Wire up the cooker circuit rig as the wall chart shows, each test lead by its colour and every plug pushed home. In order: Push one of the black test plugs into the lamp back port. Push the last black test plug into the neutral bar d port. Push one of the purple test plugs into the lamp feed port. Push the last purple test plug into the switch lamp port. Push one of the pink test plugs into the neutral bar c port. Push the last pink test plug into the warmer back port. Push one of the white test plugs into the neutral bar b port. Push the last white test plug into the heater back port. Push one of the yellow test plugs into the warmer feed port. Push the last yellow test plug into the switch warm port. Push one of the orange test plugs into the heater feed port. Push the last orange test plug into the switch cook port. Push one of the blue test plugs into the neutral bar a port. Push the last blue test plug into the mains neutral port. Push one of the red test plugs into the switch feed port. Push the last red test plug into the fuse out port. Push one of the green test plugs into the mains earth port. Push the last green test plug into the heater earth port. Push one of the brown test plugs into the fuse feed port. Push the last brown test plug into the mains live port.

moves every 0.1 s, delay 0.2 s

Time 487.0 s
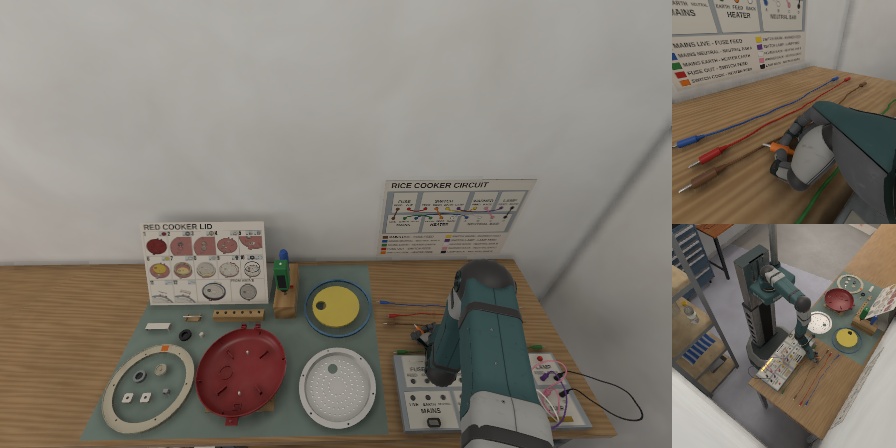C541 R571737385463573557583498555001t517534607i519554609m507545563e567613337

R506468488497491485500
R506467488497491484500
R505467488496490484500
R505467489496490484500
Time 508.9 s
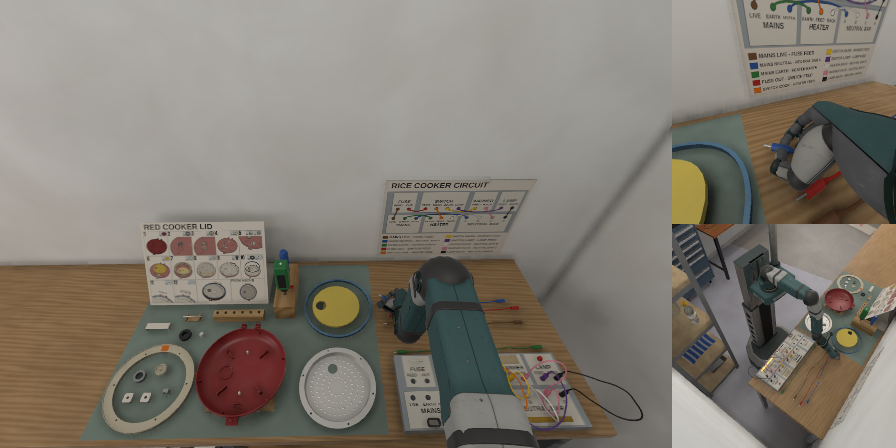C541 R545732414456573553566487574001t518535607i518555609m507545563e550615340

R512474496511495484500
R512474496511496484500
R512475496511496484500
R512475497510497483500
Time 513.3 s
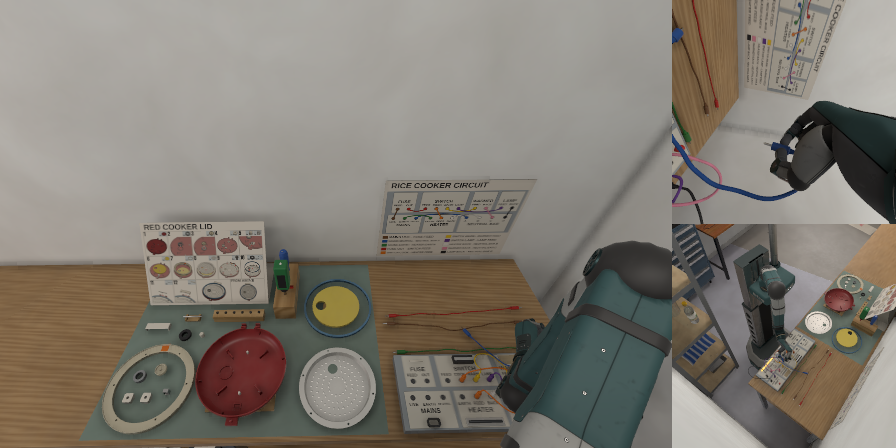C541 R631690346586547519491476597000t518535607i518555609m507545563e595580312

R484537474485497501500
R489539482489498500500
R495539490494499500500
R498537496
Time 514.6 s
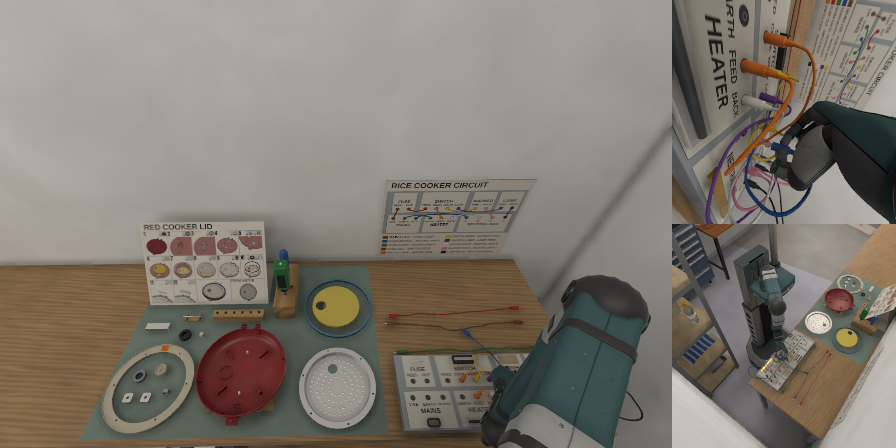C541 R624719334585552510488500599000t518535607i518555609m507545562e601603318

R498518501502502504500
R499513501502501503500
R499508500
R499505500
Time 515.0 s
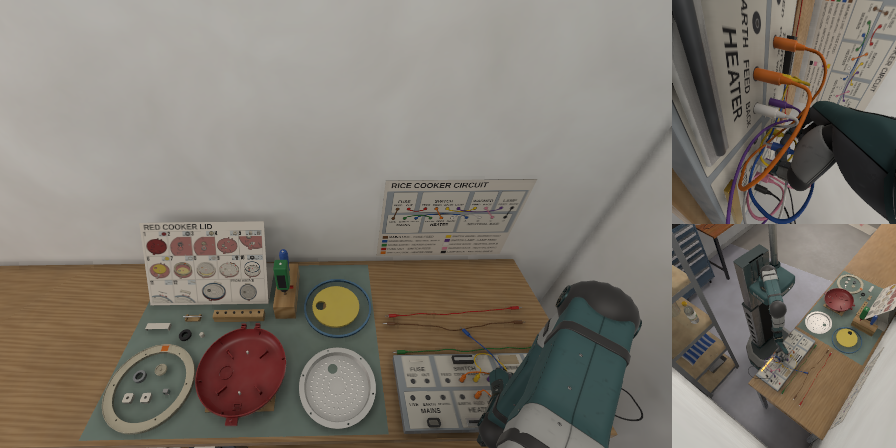C541 R623726334582556510490496599000t518535607i518555609m507545562e601609319

hold
R499503499
R499502498
R498502497
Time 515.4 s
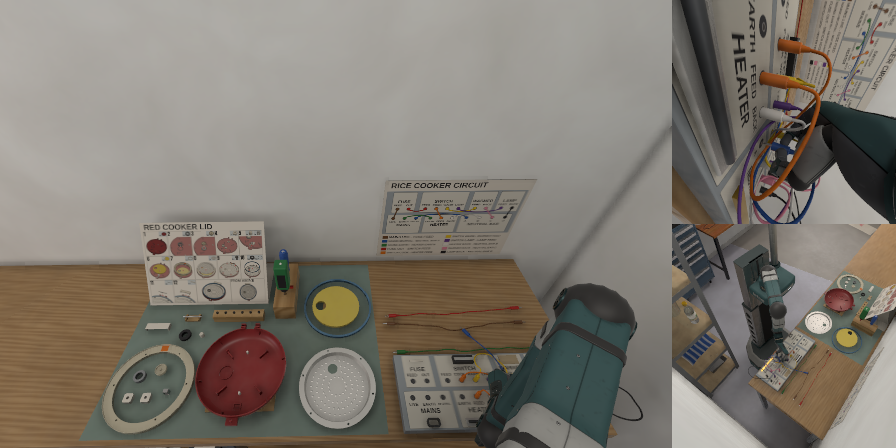C541 R623727334582557510491496599000t518535607i518555609m507545562e601610319

hold
R498502497
R498502497
R498502498
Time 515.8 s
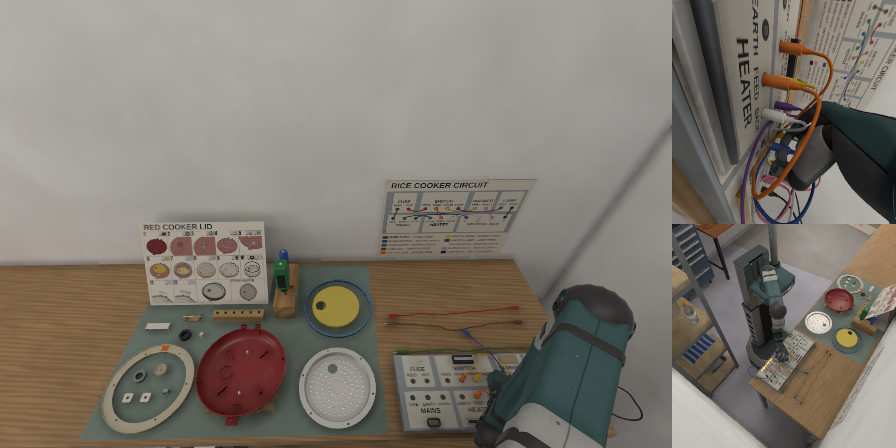C541 R623727334582557510491496599000t518535607i518555609m507545562e601611319

hold
R500502500
R501503500
R502503500
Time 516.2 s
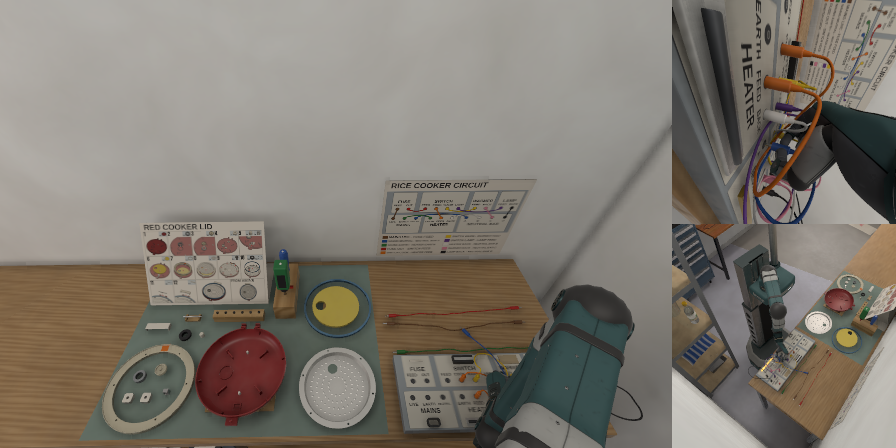C541 R622728334582557510490495599000t517535607i518555609m507545562e601611319

hold
R501502500
hold
hold
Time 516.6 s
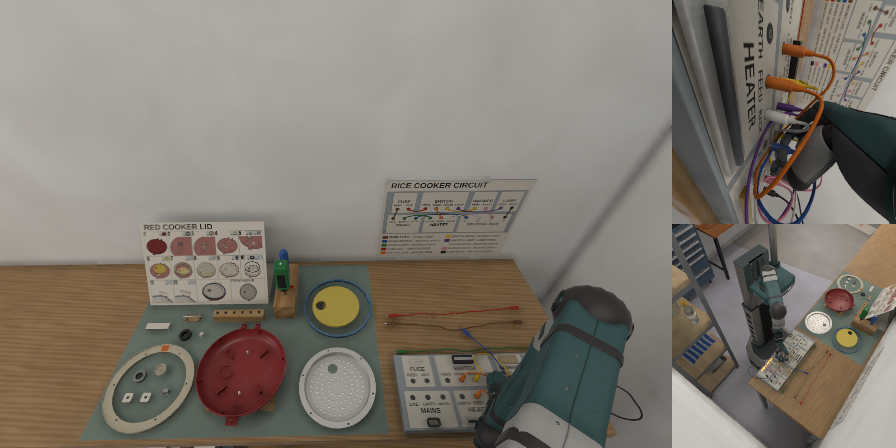C541 R622728334582557510490496599000t517535607i518555609m507545562e601611319

hold
R502495500
R502488500
R502485500
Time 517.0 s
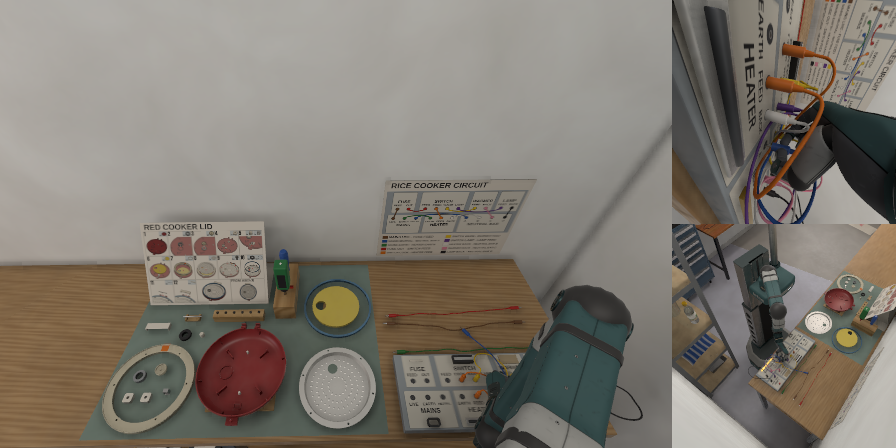C541 R622728334581557510490496599000t517535607i518555609m507545562e601610319

R501486499
hold
R501497500
hold
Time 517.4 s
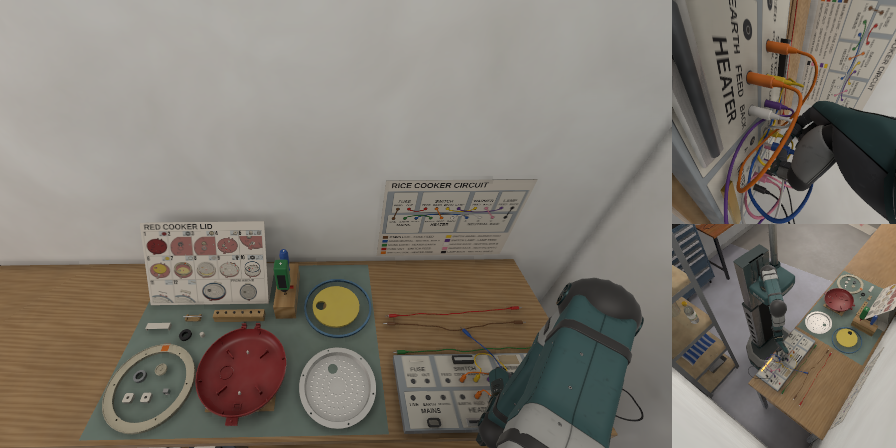C541 R623722334582557510490496599000t517535607i518555609m507545562e601605318

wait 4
R500500499
hold
hold
hold
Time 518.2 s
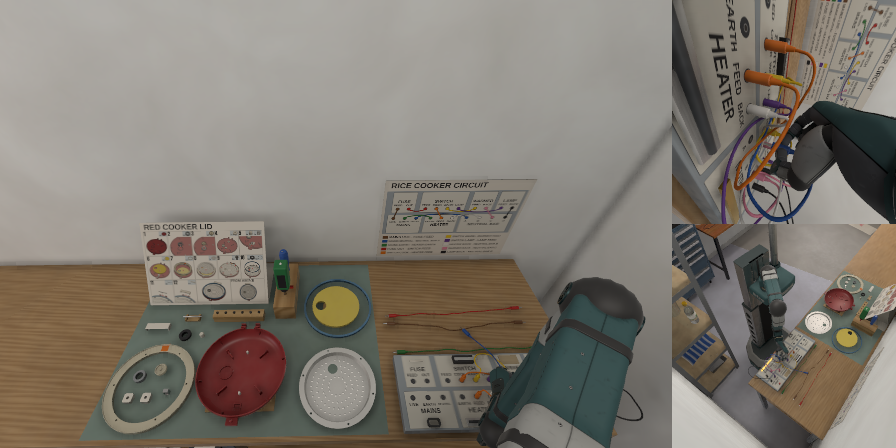C541 R623722334582556510490496599000t517535607i518555609m507545562e601605318

R501493500
R501487500
R500486500500500500500
R500489500
R500494500
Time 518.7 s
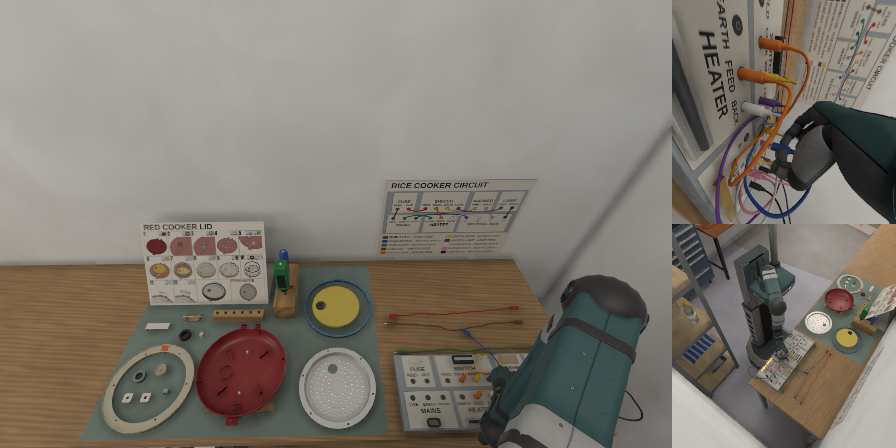C541 R623719334582556510490496599000t517535607i518555609m507545562e600601318

hold
hold
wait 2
R495504495
R490510490
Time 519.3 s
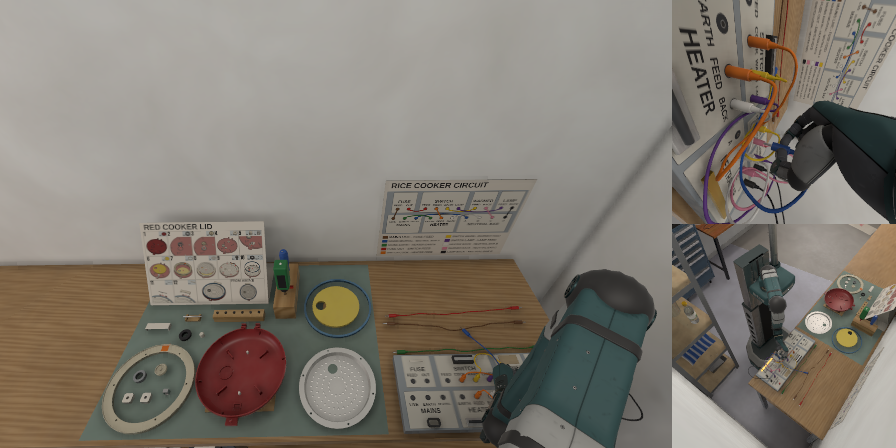C541 R623717334582556510490496599000t517535607i518555609m507545562e600599317

R490516491
R494519495
R499519499
R502515502500500499500
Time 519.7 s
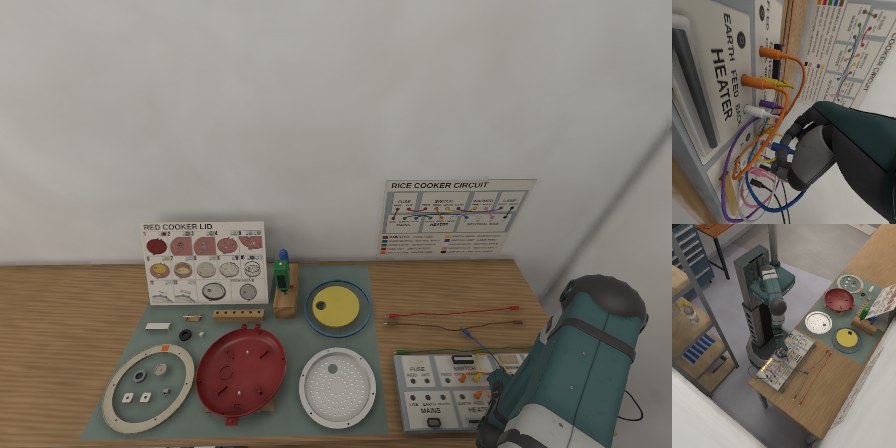C541 R620722331582557510490496599000t517535607i518555609m507545562e601607319

R504509505
R506503507
R507500508
R507500508
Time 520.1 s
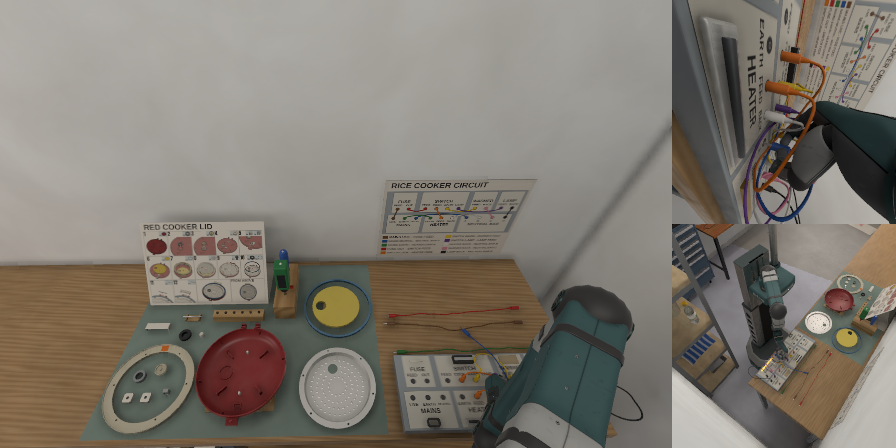C541 R621727332582556511490496599000t517535607i518555609m507545562e601611319

R508500508
R508500508
R506500505
R503499501
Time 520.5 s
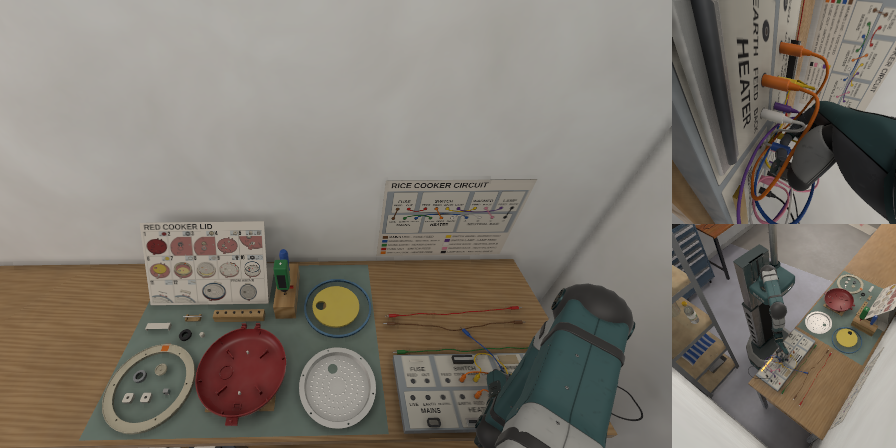C541 R624727335582556511490496599000t517535607i518555609m507545562e601610319

R500499496
R498499493
R498501494
R499503497
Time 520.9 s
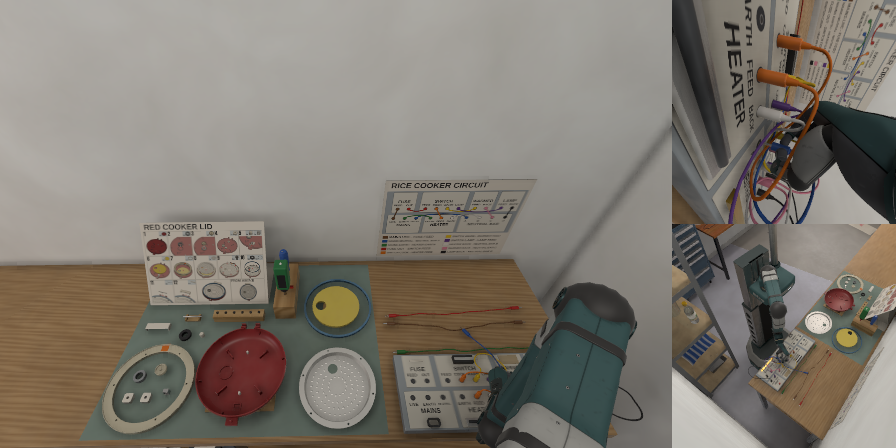C541 R624726335582556511490496599000t517535607i518555609m507545562e601609319

R500503499
R500502499
R499502498
R498502498
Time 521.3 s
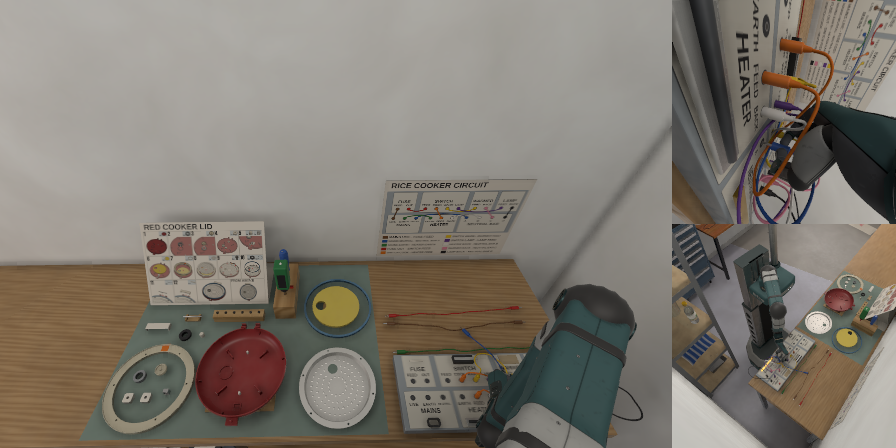C541 R623727334582556510490496599000t517535607i518555609m507545562e601610319

R498501498
R498502498499500500500
R498502498
R498501498
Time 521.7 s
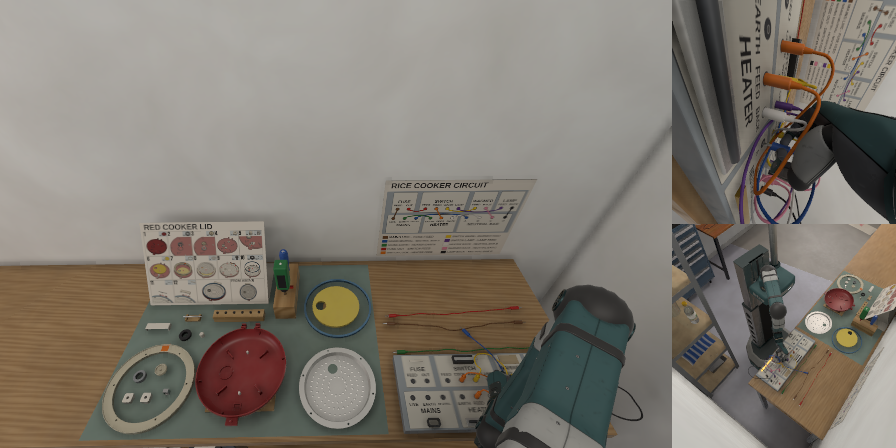C541 R623727334582556510490496599000t517535607i518555609m507545562e601611319

R499501499
R500502500
R501503500
R501503500
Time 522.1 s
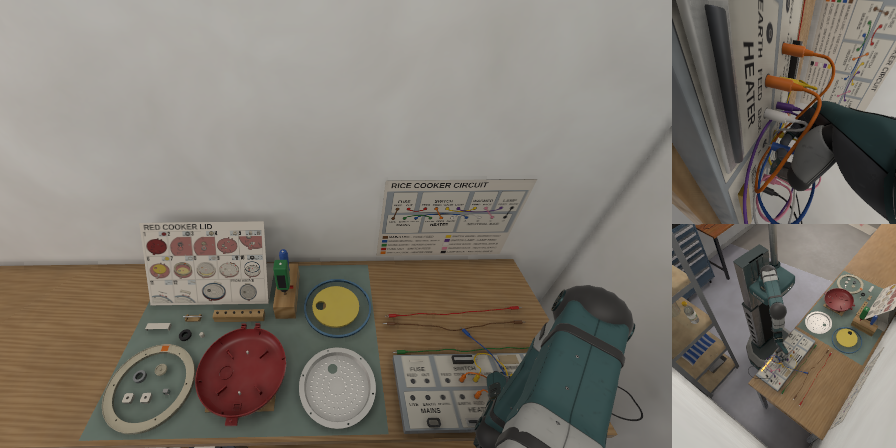C541 R622728333582556510490496599000t517535607i518555609m507545562e601611319

hold
hold
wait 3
R500503500499502505500
R500504499499504510500
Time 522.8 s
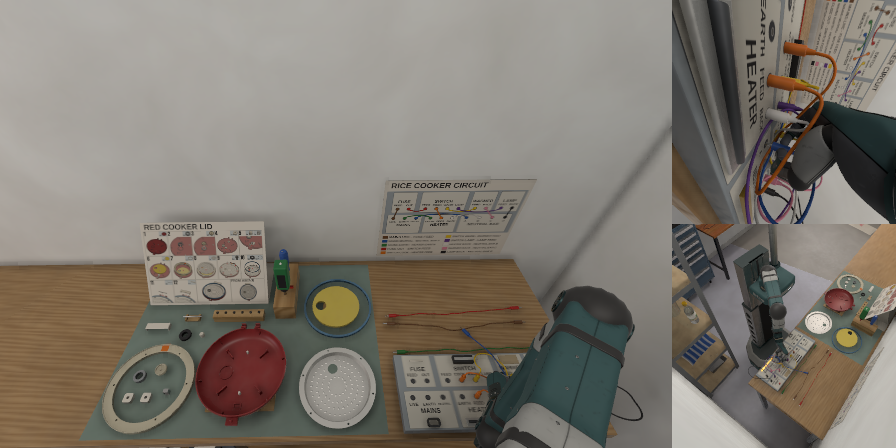C541 R623728334582556510490496599000t517535607i518555609m507545562e602611319

R500506498499503508500
R499507498
R499509498499500501500
R499511498
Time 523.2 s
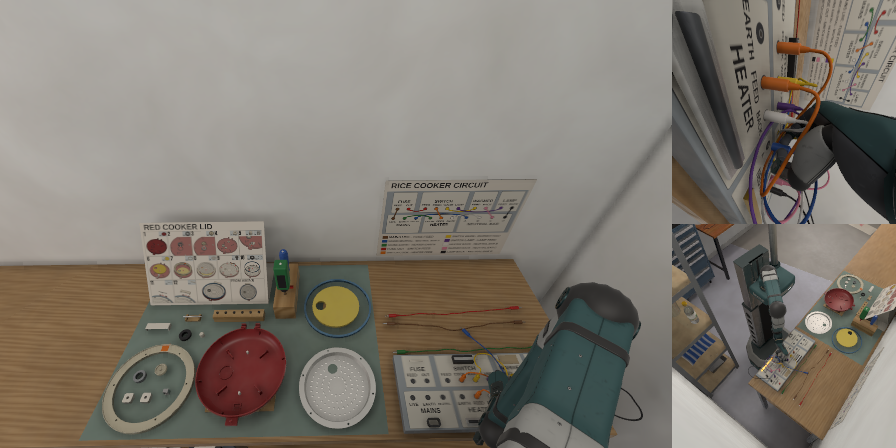C541 R623730334577564507495496600000t517535607i518555609m507545562e602609318

R500511498
R500508498
R500506498
R500504499
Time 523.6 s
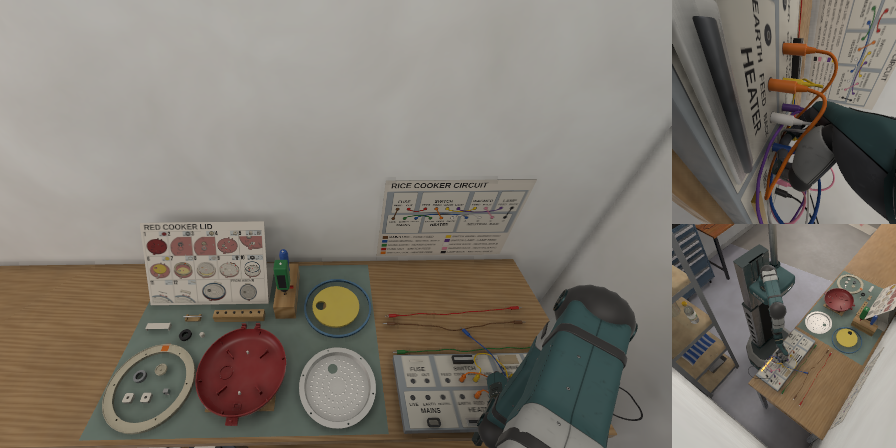C541 R623732334576564507495496600000t515535606i518556610m507545562e602611319

R500503499
R500501499
R501500499
hold
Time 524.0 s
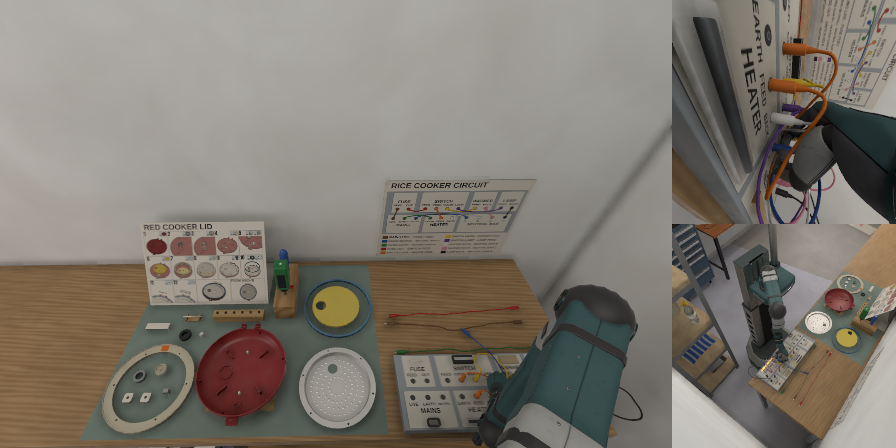C541 R622731334576564507495496600000t515535606i518556610m507545562e602610319

hold
Rt505520488i505480485m500500501
Rt503510494i502491492m500499505
Rt503498499i500505497m500499506
Rt502492501i499510498m500499507
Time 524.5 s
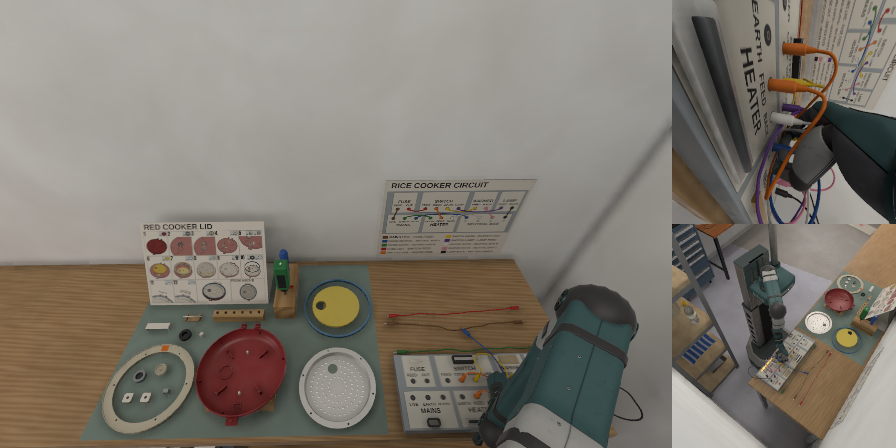C541 R623731333576564506495496600000t515535607i518556610m507545564e602610318

Rt502491502i499511499
Ri499510500
Rt500498500i499508500m499500504
hold
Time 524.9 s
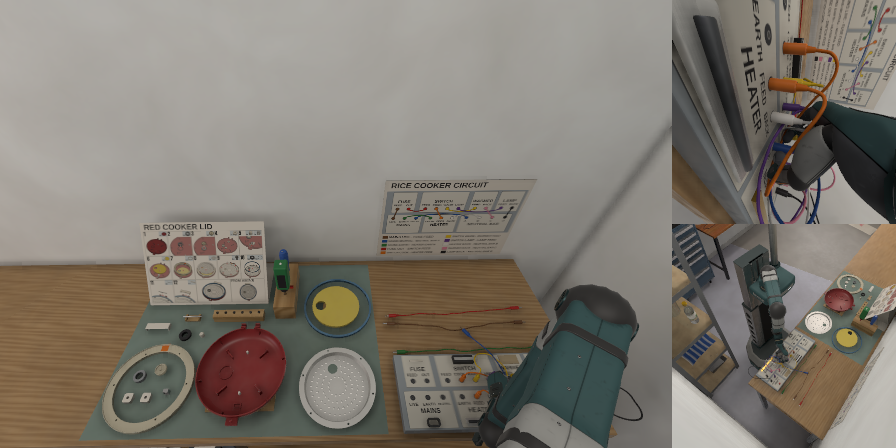C541 R622731333576565506495496600012t518527608i518565607m507543571e602610319

Rt499501499m500500503
R500500500t500502499
Rt500505498i500497499m500500499
Rt501508497i501493498m500500497
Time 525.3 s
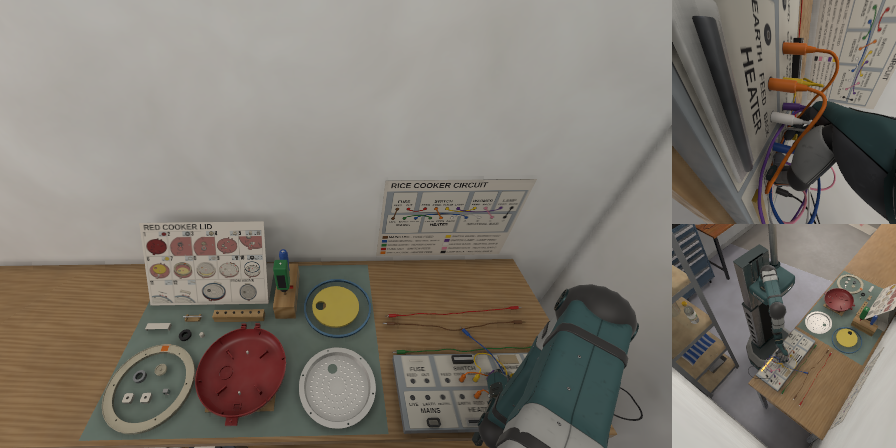C541 R622732333576565506495496600013t517528607i517569607m506543574e602610319

R496498499t501511495i502489496
R488493498499497499500t501509497m500500497
R484484498499496499500t500505499i500497500m500500497
R484472498500497499500t500500501i500502502m500500497
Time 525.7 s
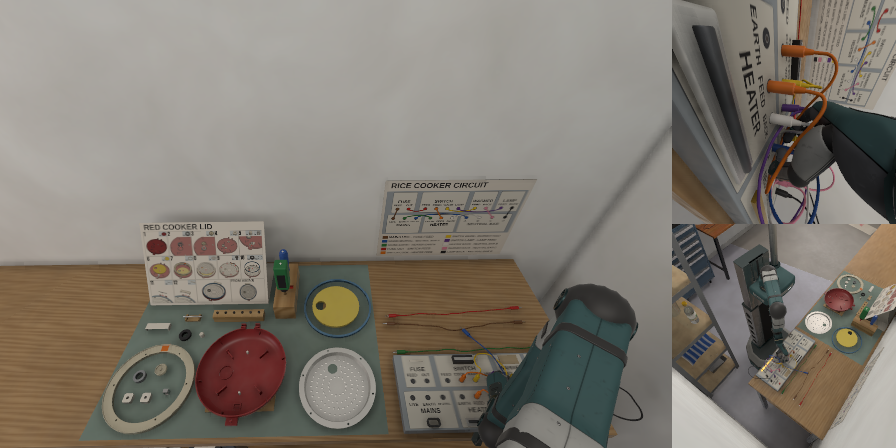C541 R620730333576565507494496600000t518538603i519558603m506543571e601609319

R488461499i499503503m500500497
R494455500t499488504i498511504m500500506
R499454501500500500500t499489503i498508503
R501453502501501501500t499492502i499505501
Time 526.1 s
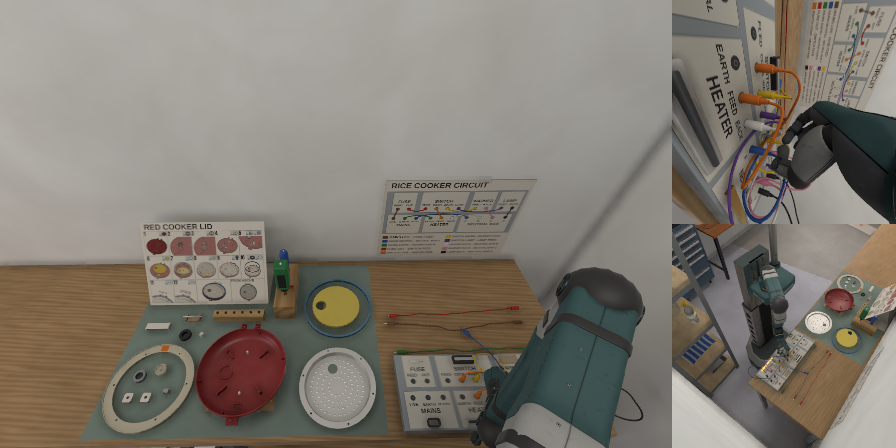C541 R616716332576564509491496600001t518536605i518561606m506543569e598595318

R500457505503503505500
R501466509505506510500
R502478512507508513500
R502490513507509515500
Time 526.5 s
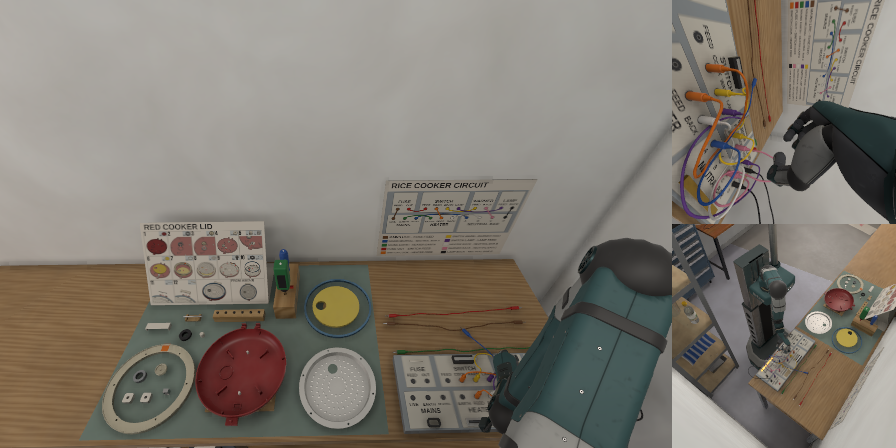C541 R616699335571570509496492600012t517528607i517566608m506543574e591574311

R501498513508509515500
R501501513508510515500
R501501514508510515500
R501500514507510514500
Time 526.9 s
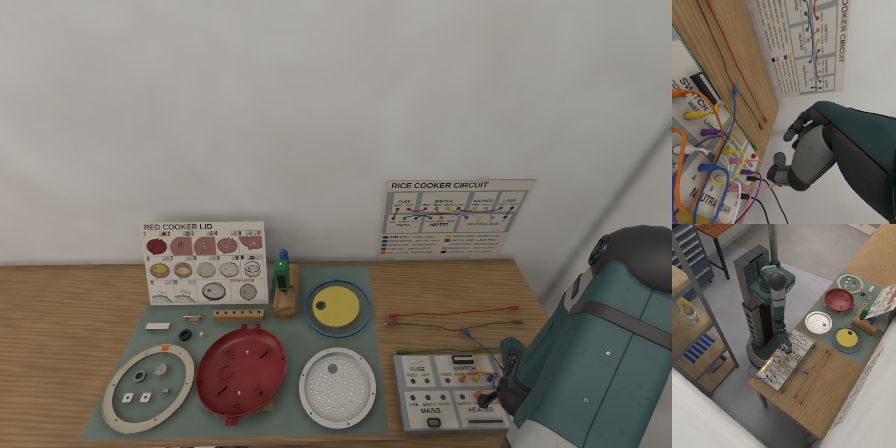C541 R616697340556582509512481598012t517528607i517566608m506543574e588569308

R501500513507510514500
R501501513507511514500
R502501513507511514500
R502501513507511514500
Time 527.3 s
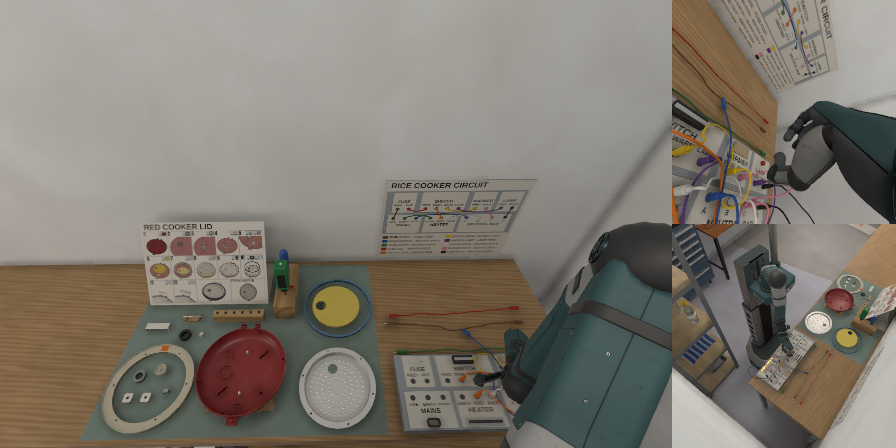C541 R616698345539591511531476592012t517528607i517566608m506543574e587567308

R501501513507511514500
R501501513506511514500
R501501513506511514500
R501501512507512514500
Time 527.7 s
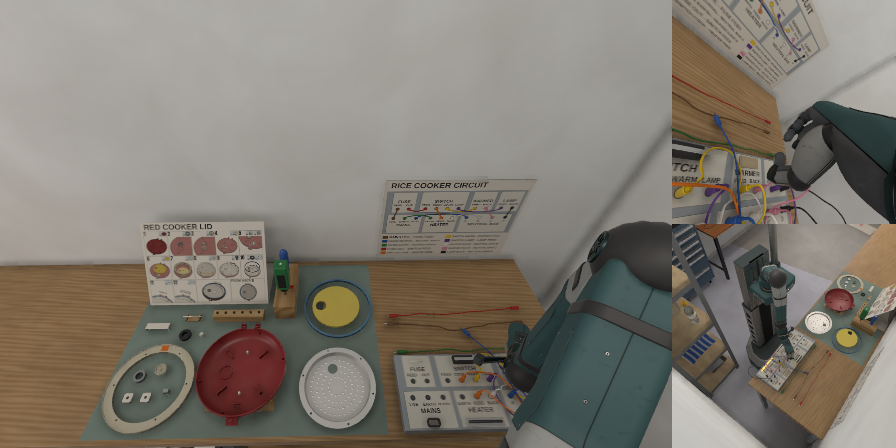C541 R616699351522596515550476583012t517528607i517566608m506543574e586567308

R501502512507512514500
R501503512506512513500
R501507512506512513500
R501514512506512513500
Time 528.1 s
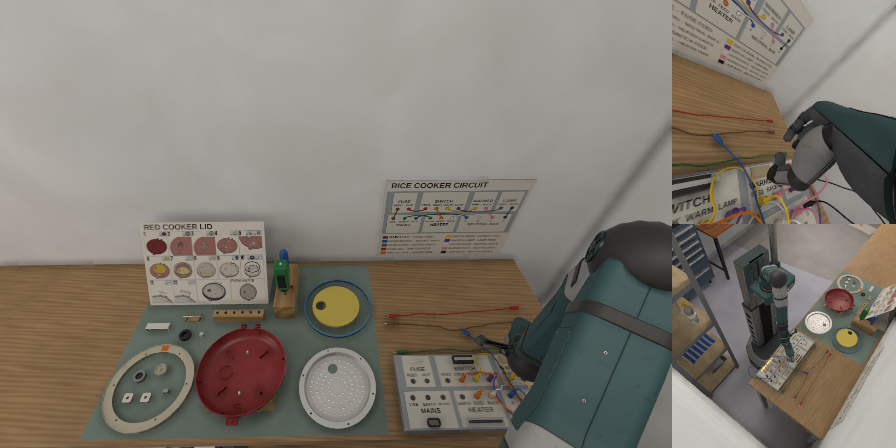C541 R616700356505597522568480571012t517528607i517566608m506543574e586568309

R501524513506512513500
R501534513506513513500
R501540512505512513500
R501541510505512512500
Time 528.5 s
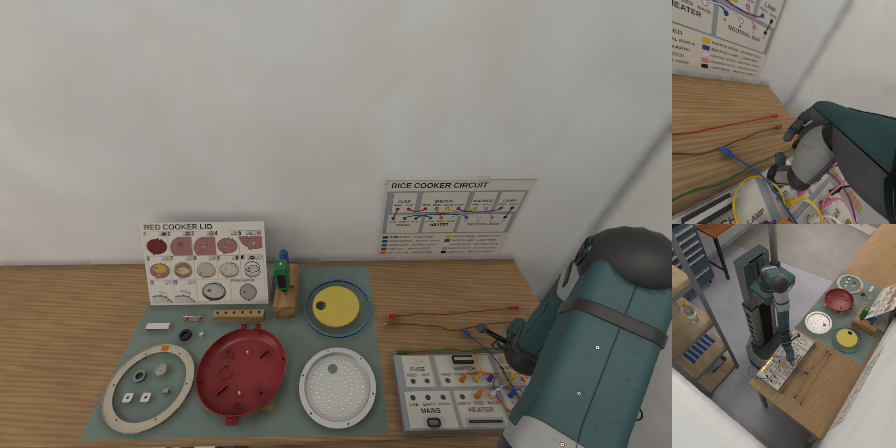C541 R616709362491595531582490556012t517528607i517566608m506543574e589576314

R501535508504510509500
R501524505503506506500
R501513503501503503500
R501505501
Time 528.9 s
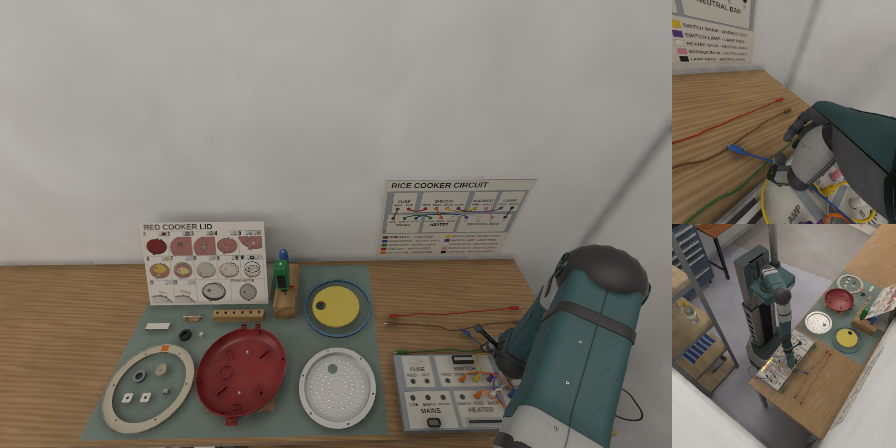C541 R616723366483591537590499543012t517528607i517566608m506543574e592590320

hold
R500500499
hold
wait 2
R496507510500498500500
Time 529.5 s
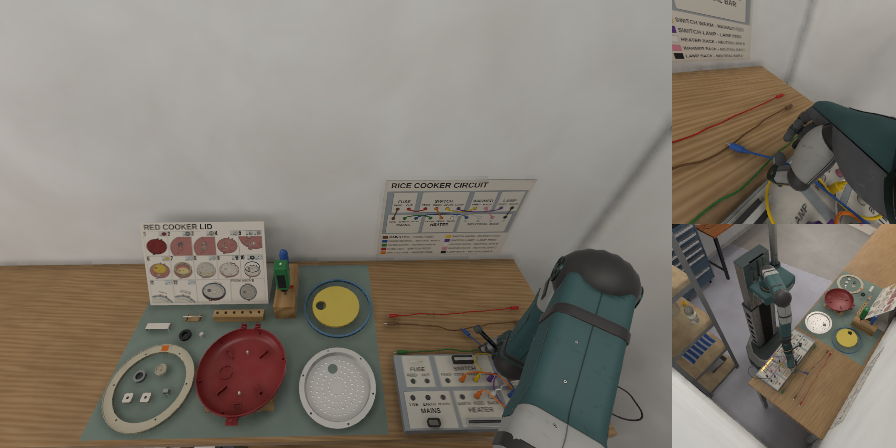C541 R616725366482591538590500543012t517528607i517566608m506543574e592591320

R492514521500496500500
R488520530500494500500
R486523533499493500500
R487525530499493499500
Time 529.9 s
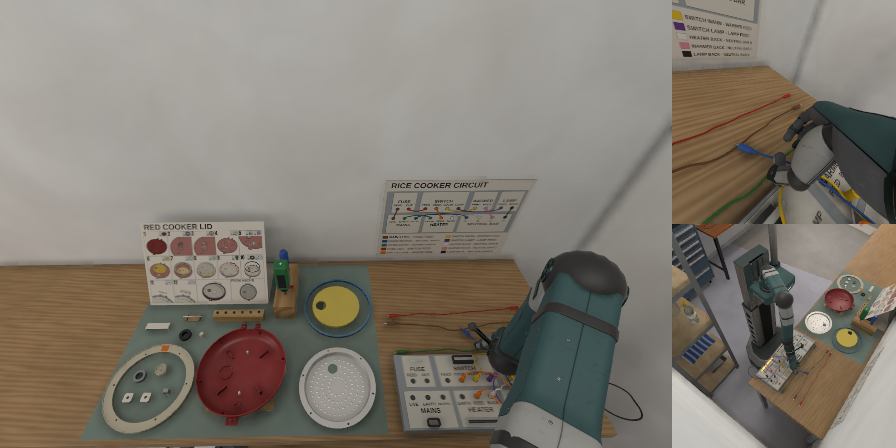C541 R613730374480591537588500547012t517528607i517566608m506543574e590597324

R490524523500495499500
R494519512
R497514504
R500507500500500500500
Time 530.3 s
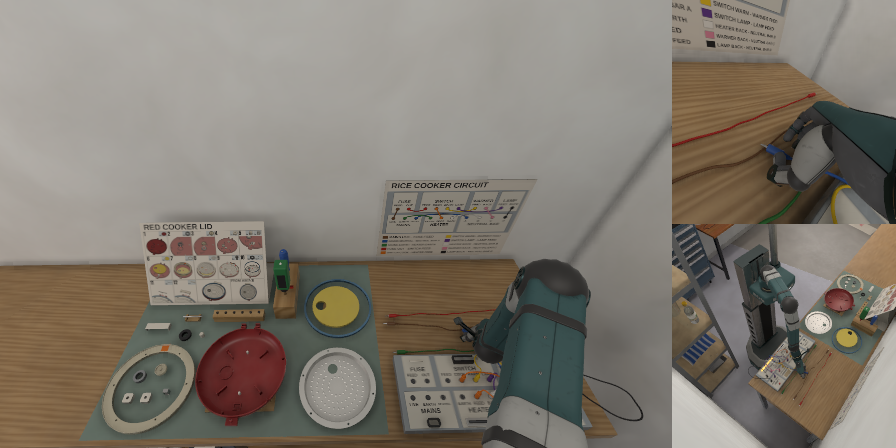C541 R609739383478591534584500553012t517528607i517566608m506543574e587607328

hold
hold
Rt500505500i500495500
hold
Ri501495500
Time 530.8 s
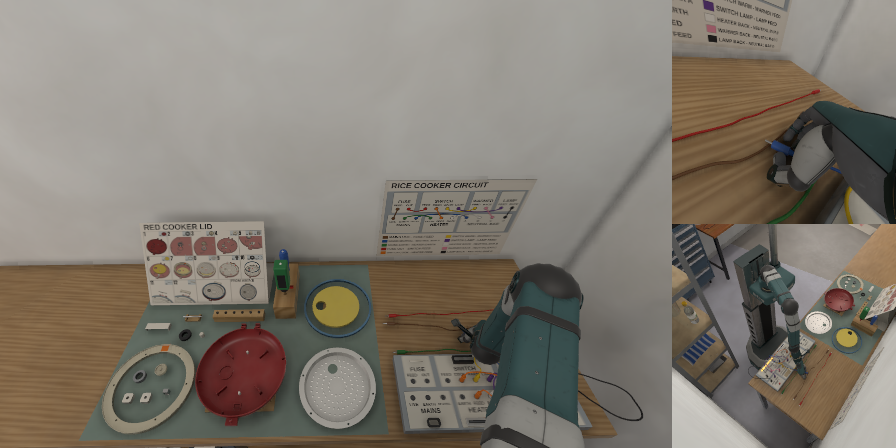C541 R609741383478591534584500554012t517528607i517566608m506543574e587609329

Ri501495500
Ri500495500
Rt500501500i500495500
Rt500503500i500499500
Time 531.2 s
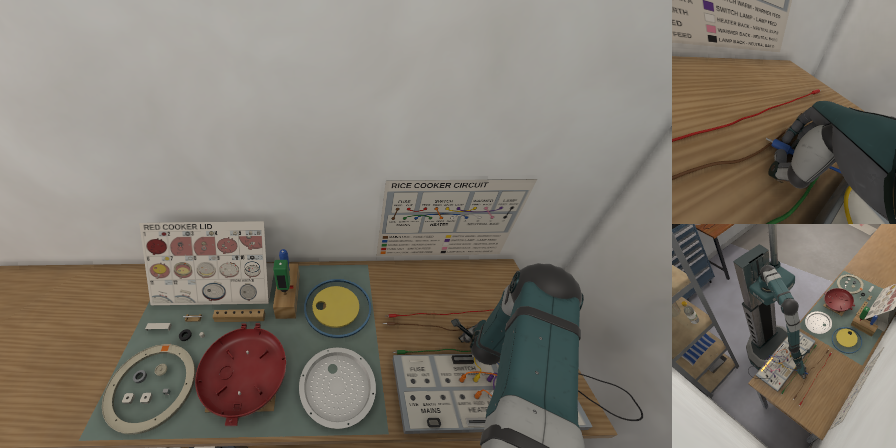C541 R609741383478591534584500554003t517533607i518560608m506543574e587609329

Rt500500499i500499499m500500499
Rt501500498m500500497
Rt501501498i501497498
Rm500500497
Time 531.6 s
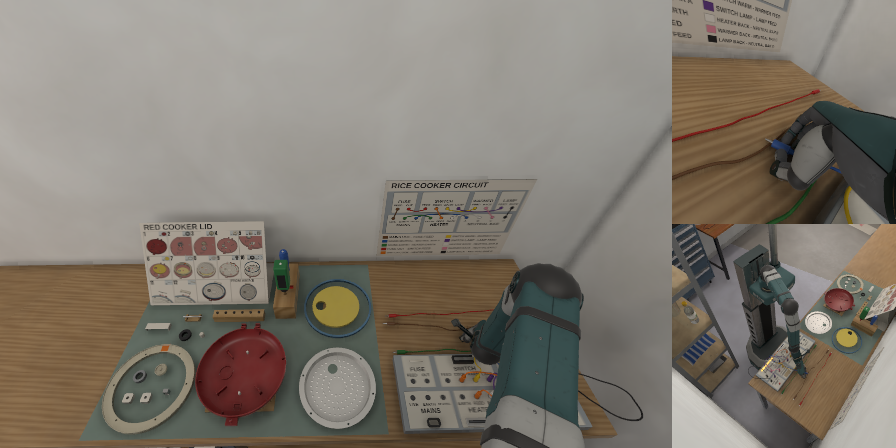C541 R609741383478591534584500554002t517533607i518558608m506543574e587609329

Rt500502500i500498500m500500497
hold
Rm500500498
Ri501497499
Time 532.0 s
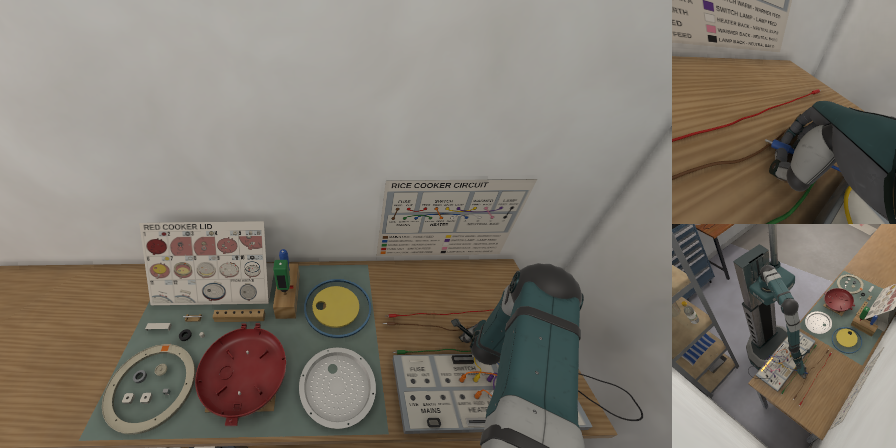C541 R609741383478591534584500554002t518534606i519557608m506543570e587609329

R500500500502502501500t500502499
R499500500504504502500
R499501499507507504500
R500501499510509505500
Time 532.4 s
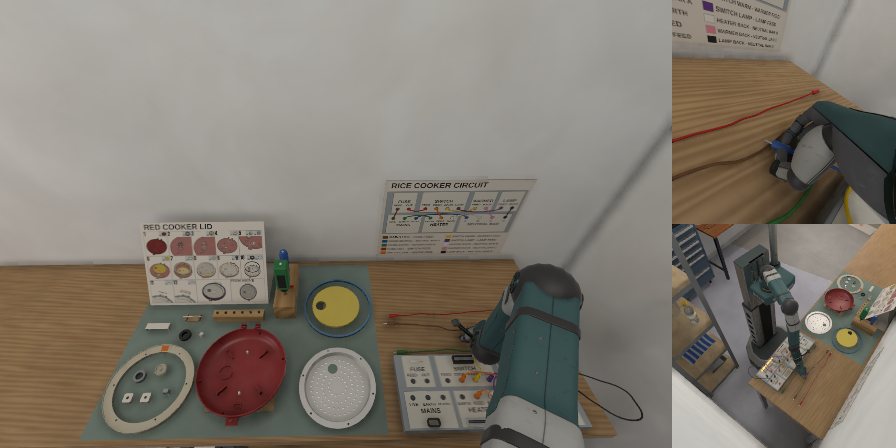C541 R609741383478591536585500552001t518534606i519557608m506543569e587609329

R500501499511510506500
R500501500512510506500
R499501500512509505500
R500501500511507504500
